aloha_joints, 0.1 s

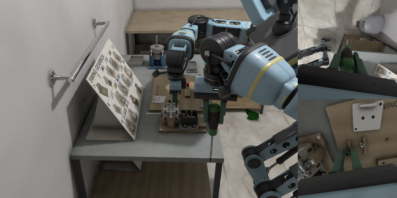R joints 128 23 -98 96 -88 83 75, 523 -73 33, 0 0 -100, -5 -100 0, 19. L joints 157 66 -97 110 111 -107 126, 441 349 236, -1 0 -100, 98 -19 -1, 31. Torso joints 288. Base. Camera 596 1053 721, 3 -86 -51, -100 -2 -3
[2.745, 1.146, -1.700, 1.928, 1.943, -1.863, 2.197, 0.29, 2.236, 0.400, -1.718, 1.671, -1.529, 1.444, 1.315, 0.18, 0.288, 0.000, 0.000, 0.000]

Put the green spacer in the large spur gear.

[2.746, 1.145, -1.700, 1.928, 1.944, -1.864, 2.197, 0.00, 2.233, 0.402, -1.714, 1.666, -1.522, 1.444, 1.307, 0.13, 0.288, 0.000, 0.000, 0.000]
